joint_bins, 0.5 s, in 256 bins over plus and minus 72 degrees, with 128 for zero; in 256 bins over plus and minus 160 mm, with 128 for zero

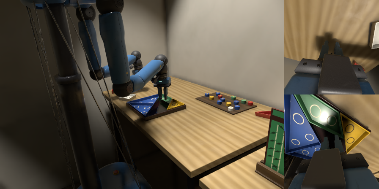R joints -21 -4 113 0 -108 -16, 383 -96 58, 0 0 -100, 61 -79 0, 22. L joints 7 -5 113 1 -102 -94, 424 260 56, 11 0 -99, -99 -6 -11, 22. Torso joints 716. Base. Camera -232 -1068 485, 42 85 -33, 88 -47 -9

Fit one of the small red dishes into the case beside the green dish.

127 129 127 128 128 129 61 129 128 127 128 128 127 61 128 110 62 143
